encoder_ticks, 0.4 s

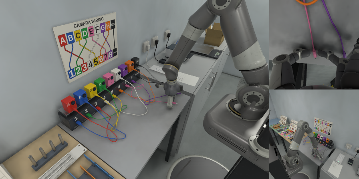R joints -15 27 -8 132 -18 31 73, 419 10 857, -8 -15 -98, 44 -89 10, 21, tips 0 -23 158, 30 125 157, 0 21 160, -30 124 157. Torso joints 773. Base. Camera 1 725 1558, 59 -54 -60, -67 -75 1
1873,2360,1956,3555,1847,2399,2878,21,0,-23,158,30,125,157,0,21,160,-30,124,157,773,0,0,2048

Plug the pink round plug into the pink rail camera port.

1873,2365,1956,3556,1849,2391,2880,20,0,-21,158,30,125,157,0,19,160,-30,125,157,773,0,0,2048
